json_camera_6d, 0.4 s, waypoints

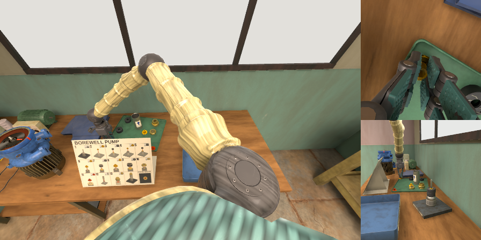R -497 133 992, 0 70 71, -9 -71 70, 11. Base. Head -55 45. Camera 848, 0 -70 -71
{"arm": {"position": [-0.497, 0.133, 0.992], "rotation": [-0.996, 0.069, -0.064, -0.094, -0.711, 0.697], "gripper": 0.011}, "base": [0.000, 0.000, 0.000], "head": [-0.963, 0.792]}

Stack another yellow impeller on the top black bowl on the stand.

{"arm": {"position": [-0.458, 0.076, 0.948], "rotation": [-0.995, 0.071, -0.074, -0.102, -0.707, 0.700], "gripper": 0.009}, "base": [0.000, 0.000, 0.000], "head": [-0.947, 0.789]}
